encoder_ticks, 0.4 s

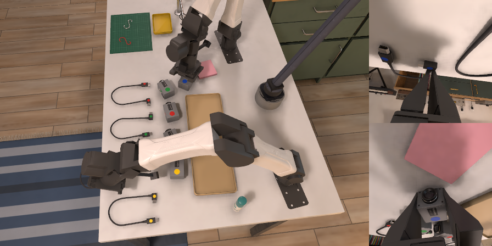R joints 34 -4 133 37 86 -16, 268 -162 13, 17 20 -97, -76 65 0, 45. L joints 10 47 67 33 88 -3, 609 202 14, 53 -13 -84, 23 97 0, 6. Camera 453 488 859, -12 -47 -87, -97 24 1
2431,2002,3561,2464,3027,1869,45,2159,2580,2811,2423,3050,2013,6

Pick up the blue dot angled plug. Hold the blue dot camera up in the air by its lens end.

2437,1938,3497,2595,3027,1876,34,2159,2580,2811,2423,3050,2013,0
